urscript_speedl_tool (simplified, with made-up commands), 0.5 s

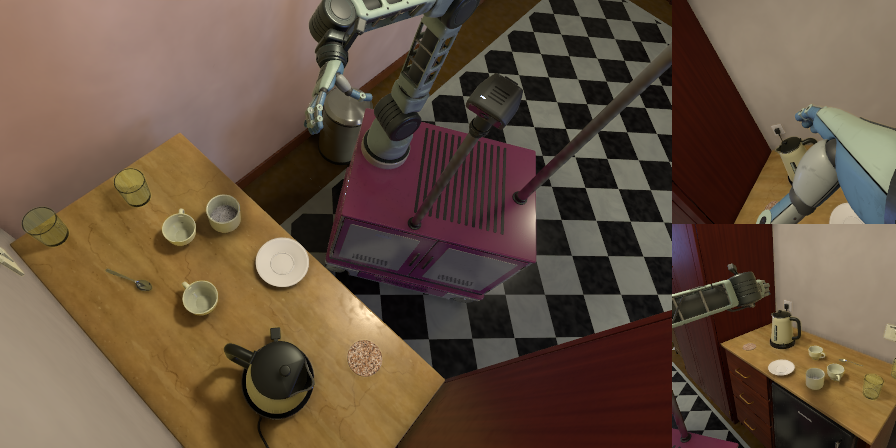R 112 668 563, 60 39 -70, -73 -9 -67, 81, tips 12 -31 88, 18 110 90, 3 111 91, -11 111 88, -26 105 69. Camera 1151, 12 89 44, 99 -13 0

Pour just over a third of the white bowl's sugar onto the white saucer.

speedl(in_tool([-0.237, 0.147, -0.068, -0.35, 0.20, 0.13]), a=5)
rq_move(0)
set_thumb([0.000, 0.000, 0.000])
set_index([0.000, 0.000, 0.000])
set_middle([0.000, 0.000, 0.000])
set_ring([0.000, 0.000, 0.000])
set_little([0.000, 0.000, 0.000])
